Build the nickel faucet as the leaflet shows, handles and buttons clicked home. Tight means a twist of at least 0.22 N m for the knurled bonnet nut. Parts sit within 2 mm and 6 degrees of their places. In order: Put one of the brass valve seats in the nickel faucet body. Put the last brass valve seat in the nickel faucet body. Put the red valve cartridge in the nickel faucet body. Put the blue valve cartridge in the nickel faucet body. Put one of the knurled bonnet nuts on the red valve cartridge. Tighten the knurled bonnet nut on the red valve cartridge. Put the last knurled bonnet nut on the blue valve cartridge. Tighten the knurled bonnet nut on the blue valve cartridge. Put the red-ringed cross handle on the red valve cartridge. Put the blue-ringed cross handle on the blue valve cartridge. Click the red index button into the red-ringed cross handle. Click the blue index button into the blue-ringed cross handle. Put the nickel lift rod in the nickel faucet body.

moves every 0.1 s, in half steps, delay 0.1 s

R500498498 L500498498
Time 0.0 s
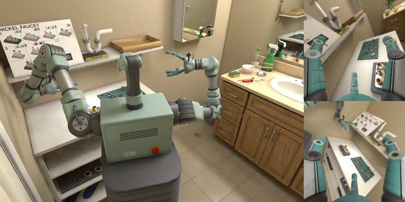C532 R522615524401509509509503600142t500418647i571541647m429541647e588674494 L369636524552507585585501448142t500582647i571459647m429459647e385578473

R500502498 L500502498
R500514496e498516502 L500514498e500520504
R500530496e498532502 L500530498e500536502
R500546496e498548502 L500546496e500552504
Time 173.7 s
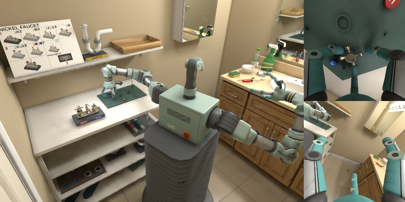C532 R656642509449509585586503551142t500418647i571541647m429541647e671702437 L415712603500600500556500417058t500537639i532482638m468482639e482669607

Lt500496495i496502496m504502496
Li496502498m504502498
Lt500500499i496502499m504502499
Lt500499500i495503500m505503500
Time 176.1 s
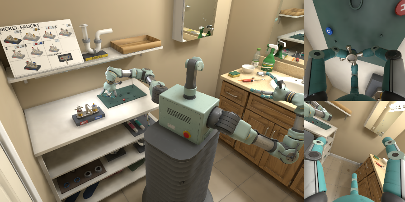C532 R656642509449509585586503551142t500418647i571541647m429541647e671701437 L412702589473593523588534467038t500530633i523487632m477488632e486667608

L480432409504456500500e449466485
L480438409506456498500e443470482
L481446413506456494500
L481452417505456492500
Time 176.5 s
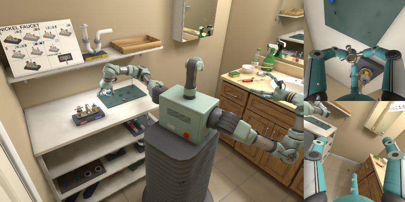C532 R656642509449509585586503551142t500418647i571541647m429541647e671702437 L408690573467593518594534494038t500530633i523487632m477488632e477660606

L483460421505456490500
L483466423503458488500
L483472427503458486500t500491496i487507494m513505494
L484478433503458484500
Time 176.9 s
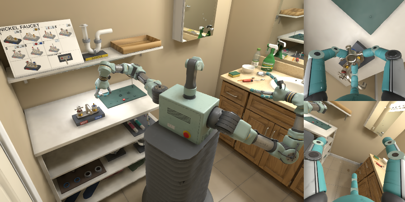C532 R656642509449509585586503551142t500418647i571541647m429541647e671701437 L405683558470595512594527521038t500530633i523487632m477488632e466654600

L486482437503458482500
L486484443501460482500
L487488447501460480500
L487490455499462480500
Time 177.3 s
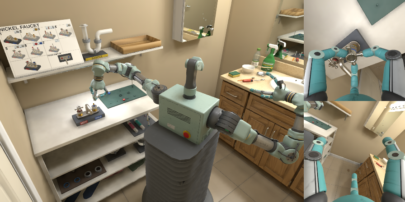C532 R656642509449509585586503551142t500418647i571541647m429541647e671701437 L403680548477597507588518543038t500530632i523487632m478487632e456650594

L490496461499462478500
L490500467498464476500
L492508472499468478500
L495514478497474482500
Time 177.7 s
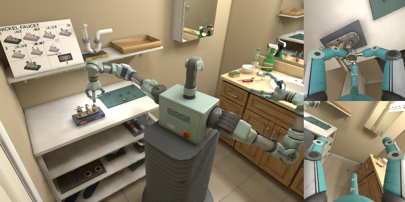C532 R656642509449509585586503551142t500418647i571541647m429541647e671701437 L401680540492600502575505566038t500530632i523487632m478487632e448649587

L497516484497482488500
L497514490500488494500
L498510494500494498500
L498508496500498498500
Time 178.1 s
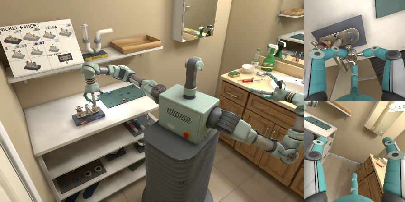C532 R656642509449509585586503551142t500418647i571541647m429541647e671701437 L401683538499600500568500574038t500530632i523487632m478487632e445650584

L500506498
hold
L500500498
hold
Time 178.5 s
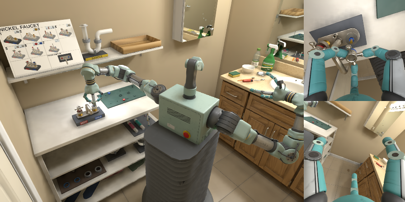C532 R656642509449509585586503551142t500418647i571541647m429541647e671701437 L401685538500600500567500574038t500530632i523487632m478487632e445650584

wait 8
L495500512500498498500
L490502525500494496500
L488508529
L489512523500496498500t500491495m512505494
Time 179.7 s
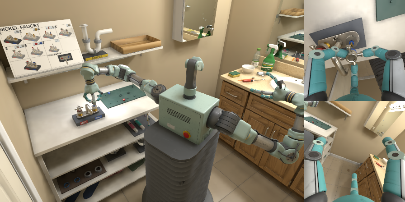C532 R656642509449509585586503551142t500418647i571541647m429541647e671701437 L400685541502600500566499575038t500530632i523487632m478487632e446650585

L493516512
L496516504
L500518498
L500520496
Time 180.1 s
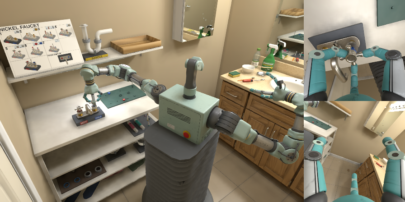C532 R656642509449509585586503551142t500418647i571541647m429541647e671701437 L399689543502600500565499576038t500529632i523487633m478487632e447650586

L500514496
L500506498
hold
hold
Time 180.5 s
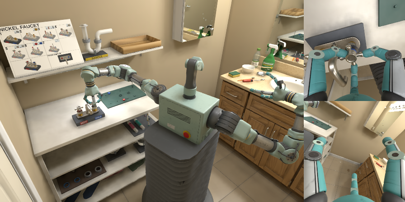C532 R656642509449509585586503551142t500418647i571541647m429541647e671701437 L399691543502600500565499576038t500529632i523487633m478487632e448650587

hold
L500504498t500486493i479511486m519510488
L500510498t500479488i472515477m526514480
L500514498m527514479
L500516496i472516478m527513480
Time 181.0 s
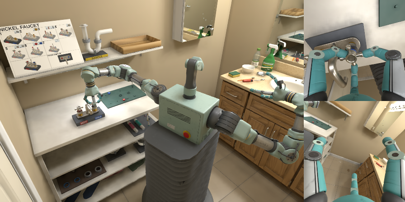C532 R656642509449509585586503551142t500418647i571541647m429541647e671701437 L399692543502600500565499576037t500528631i523487632m478488631e448650587

L500520496m527513481
L500524496
L498526496t500481491i472517478m526515480
hold
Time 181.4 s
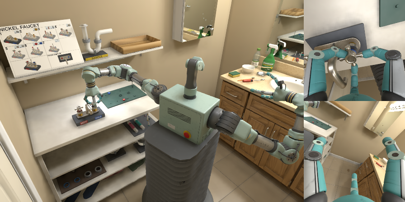C532 R657642509449509585586503551142t500418647i571541647m429541647e671701437 L399693543500600500565500576037t500527630i523486631m478488630e449650588

L498524496
L498522498
L498514498
L498506498
L498500498
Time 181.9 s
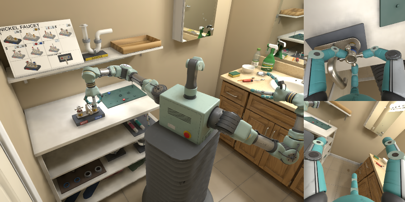C532 R657642509449508585586504551142t500418647i571541647m429541647e671701437 L399693543500600500565500576037t500528630i523487630m478489630e449650588

L498494498e496506496
L498492498
L498490498
L500490498t500480489i472516477m526514479
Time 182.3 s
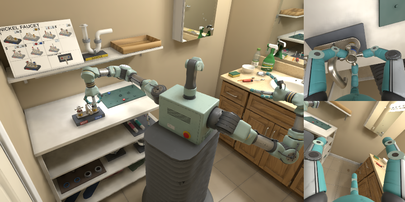C532 R656642509449509585586503551142t500418647i571541647m429541647e671702437 L399692543502600500565499576037t500529632i523487632m478489631e448651587

hold
hold
Lt500489495i484509490m515508491
Lt500501500i499500500m501500500
Lt500501500i501500500m499500500
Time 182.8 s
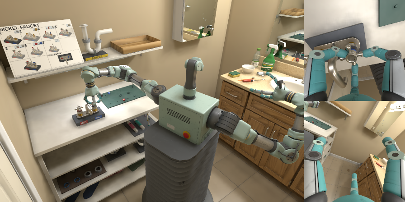C532 R656642509449509585586503551142t500418647i571541647m429541647e672701437 L399692543502600500565499576038t500529632i523487632m478489632e448651587

Lt500502499i502499499m499499499
Lt500503500i502499499m498499499
Lt500504503i507496505m493496505
Lt500505506i508495507m492494507
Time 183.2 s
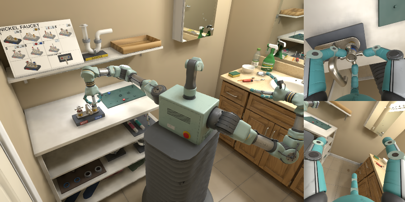C532 R656642509449509585586503551142t500418647i571541647m429541647e671702437 L399691543502600500565499576045t500533633i526485632m475487632e448651587

Li506497505
Li502499502m498498502
Lm500499500
hold
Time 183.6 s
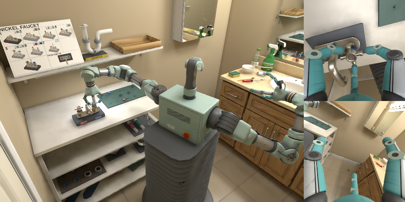C532 R656642509449509585586503551142t500418647i571541647m429541647e671702437 L399691543502600500565499576058t500537638i532482639m468482638e448651587

hold
L500490498
L500474498500498502500
L506462504502492508500
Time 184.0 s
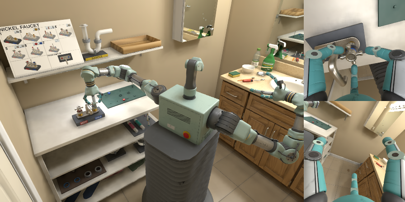C532 R656642509449509585586503551142t500418647i571541647m429541647e671702437 L399691543502600500565499576058t500537638i532482639m468482638e448651587

L515458509507484518500
L525462518510478525500
L531466522512474529500
L538476530514472527500
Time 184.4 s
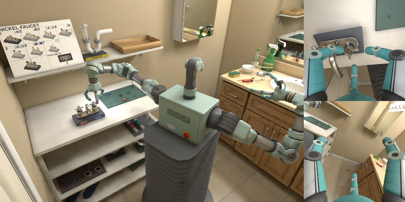C532 R656642509449509585586503551142t500418647i571541647m429541647e671702437 L401684546490599503557503582058t500537638i532482639m468482638e451648590

L544486537515470523500
L553500547517468517500
L564510554519466513500e593496550
L570520562523466509500e601502550
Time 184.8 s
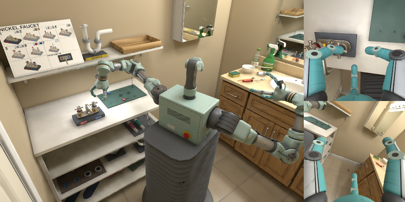C532 R656642509449509585586503551142t500418647i571541647m429541647e671702437 L410682554475596510539501592058t500537638i532482639m468481638e464646598

L574526565522466503500
L576528567522466497500
L577528569519464489500
L575526569517464485500e612494523
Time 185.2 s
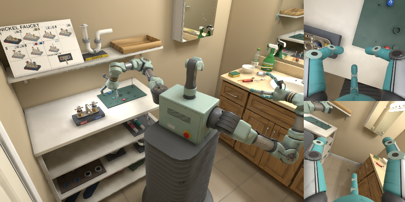C532 R656642509449509585586503551142t500418647i571541647m429541647e671701437 L423687567470594517518488598058t500537638i532482639m468481638e483645607

L572524568513466481500e605496515
L568522562513466481500e597492508
L562520558513464481500e590486502
L551520551511464483500e578490499
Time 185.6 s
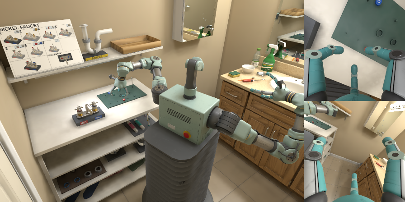C532 R656642509449509585586503551142t500418647i571541647m429541647e671701437 L437692579476595519494479597058t500537638i532482639m468481638e503644610

L541524544511464485500
L526532534509470489500
L511538523
L499532514502492498500
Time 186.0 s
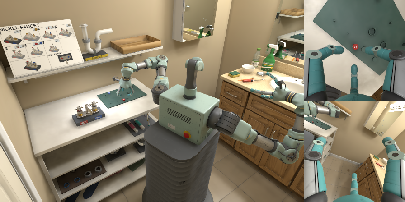C532 R656642509449509585586503551142t500418647i571541647m429541647e671701437 L444697587480596521471474592058t500537638i532482639m468481638e515643610

L496520506
L496508502
hold
hold
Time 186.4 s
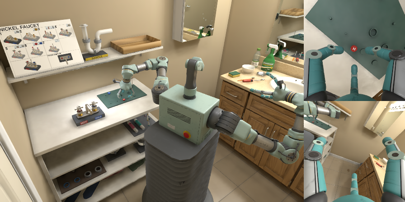C532 R656642509449509585586503551142t500418647i571541647m429541647e671701437 L444701589480596521469474591058t500537638i532482639m468481638e516645610

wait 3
L496506502498500496500t500494496i493504494m507504495
L494514504492500493500t500488494i490506493m510506494
L490524507485500485500i490505495m509506495
L487532509479500479500t500494498i498501498m502501498
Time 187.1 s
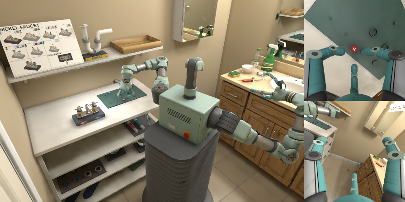C532 R656642509449509585586503551142t500418647i571541647m429541647e671701437 L444702589481596520469475592050t500533636i528484636m472484636e515645610

L487534509477500477500i497501500m502501500e472520504
L491532509479500479500t500505503i496502499m504502499
L494526504483500485500t500499500i486508493m514508493
L498522502489500491500t500500499i500501500m501500500
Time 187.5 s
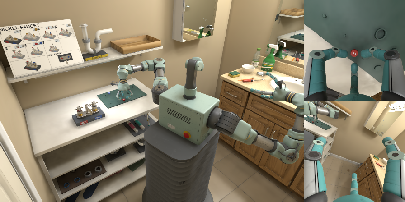C532 R656642509449509585586503551142t500418647i571541647m429541647e671702437 L442709591495600505467493594035t500527634i521487632m479488632e510648611

L498514498496500494500t500496498
hold
hold
L500498498500500500500
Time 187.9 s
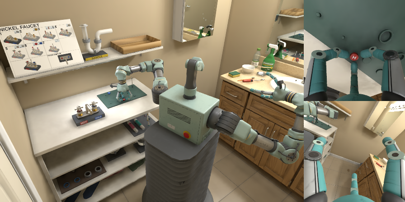C532 R656642509449509585586503551142t500418647i571541647m429541647e671702437 L442712591500600500467500594031t500524632i520489632m481488632e508650611

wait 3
Lt500495500i496502500m504503500
hold
Lt500496500i496502500m504503500
Lt500497500i496502500m504502500
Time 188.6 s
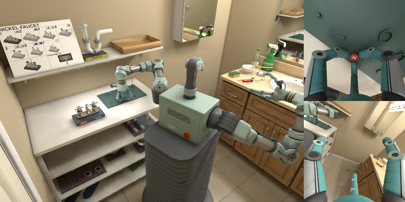C532 R656642509449509585586503551142t500418647i571541647m429541647e671702437 L442712591500600500467500594025t500520632i518490632m482490632e508650611

Lt500497500i496502500m504502500
Lt500497500i496502500m504502500
Lt500496500i496502500m504502500
Lt500499499i498501498m502501498
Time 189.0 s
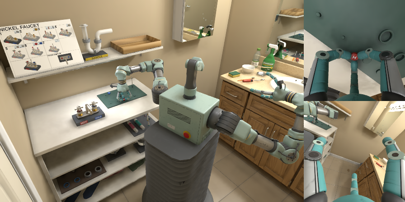C532 R656642509449509585586503551142t500418647i571541647m429541647e671702437 L442712591500600500467500594017t500517633i515492633m486492633e508650611

Lt500498497i495503496m505503496
hold
Lt500497498i495503497e504514502
Lt500496498i494503497m505503497e506532504
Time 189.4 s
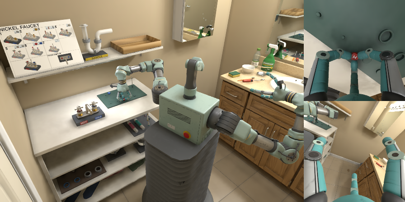C532 R656642509449509585586503551142t500418647i571541647m429541647e671702437 L442712591500600500467500594016t500517632i514492632m487492632e508650611

Lt500495497i494503496m506504496e502550504
Li493504496m507504496e498552502
L498496498t500494497i493505495m508504495e498544502
L492482493502502504500e494524500
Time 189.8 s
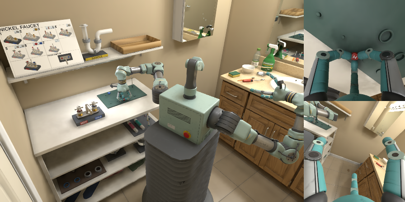C532 R656642509449509585586503551142t500418647i571541647m429541647e671701437 L442712591500600500467500594016t500517632i514492632m487493632e508657612

L483460481506504508500t500493496i491505494m509505494e486502499
L468438464513508515500
L455424449515512521500t500492495i489506493m510506493
L440422436514514525500t500491494i489506492m511507492
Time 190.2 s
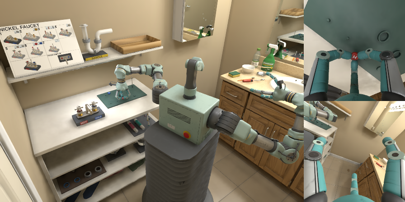C532 R656642509449509585586503551142t500418647i571541647m429541647e671701437 L439706588495600504469495595016t500517632i514493632m487493632e505659612

L431426426510514527500e425486491
L427434422506512526500t500490494i488507491m512507491
L423438421504512526500
L421442419501510522500
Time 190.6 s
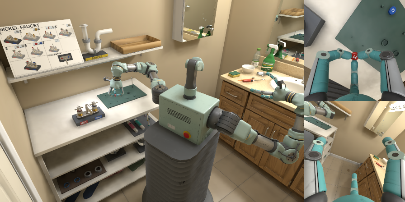C532 R656642509449509585586503551142t500418647i571541647m429541647e671701437 L427693576479597512479484596016t500517632i514492632m487493632e491655610

L421446417497510520500e400486464
L419452415495510514500e395494458
L417458415493510508500
L412464413490510503500
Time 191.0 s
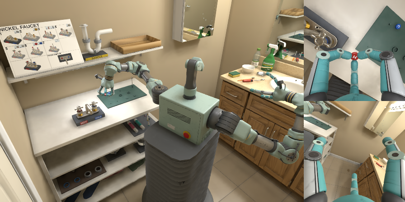C532 R656642509449509585586503551142t500418647i571541647m429541647e671702437 L414684563469594513487482598016t500517633i514492632m487492632e472652603

L410470413488510497500
L410474413485512491500
L417478419485512487500e394520410
L440486440489508487500
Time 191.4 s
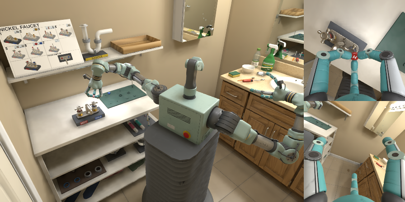C532 R656642509449509585586503551142t500418647i571541647m429541647e671702437 L396677545470595508495490599016t500517633i514492632m487492632e452650590

L464492462493506490500
L481498479496504492500
L487500485498504494500
L487500485498502494500
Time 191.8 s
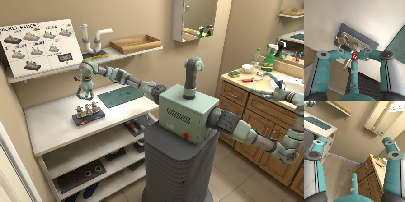C532 R656642509449509585586503551142t500418647i571541647m429541647e671701437 L388676537478598504499496600016t500517633i514492632m487492632e440654579

L483498483498502494500
L483496479498502492500
Re502500506 L483496479498502492500
L483494481499504492500
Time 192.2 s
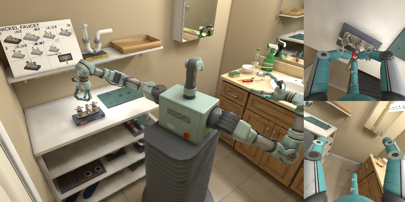C532 R656642509449509585586503551142t500418647i571541647m429541647e671701437 L385676534482598502501498600016t500517633i514492632m487492632e436656574

L477498477497506486500
L468494472497508478500
L468502472496510474500e473460452
L475512478499508480500e482472465
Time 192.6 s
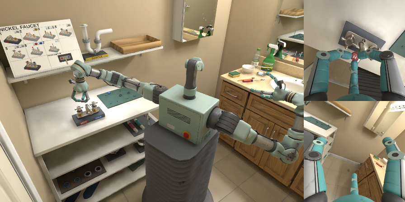C532 R656642509449509585586503551142t500418647i571541647m429541647e671702438 L382677531490599501503500600016t500517633i514492632m487492632e433654569

L487516489499504490500
L494514494500502496500
L498510498
L500506496
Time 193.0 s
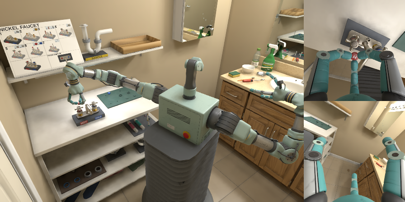C532 R656642509449509585586503551142t500418647i571541647m429541647e671702438 L379679528500600500506500600016t500517633i514492632m487492632e430651564

L500504496
L500502496
L500502498
hold
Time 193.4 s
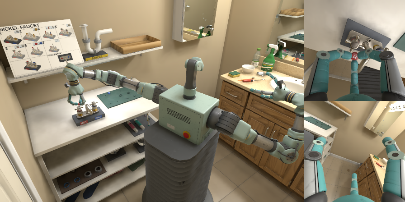C532 R656642509449509585586503551142t500418647i571541647m429541647e671702438 L379680528500600500507500600016t500517633i514492632m487492632e430652564

hold
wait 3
Lt500490492i488508491m512508491
hold
hold
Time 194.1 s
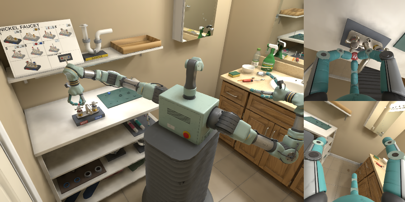C532 R656642509449509585586503551142t500418647i571541647m429541647e671702438 L379681528500600500507500600016t500517633i514492632m487492632e430652564

L490506503502494498500
L482514507504490498500
L479520509506490498500
L482522505506492498500
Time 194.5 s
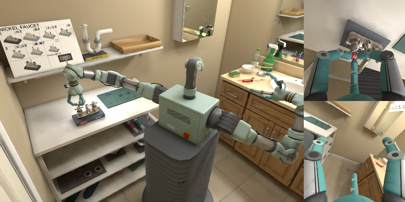C532 R656642509449509585586503551142t500418647i571541647m429541647e671702438 L378682528500600501505499600016t500517632i514492632m487492632e430652564

L490522503
L496518498
hold
L500502498
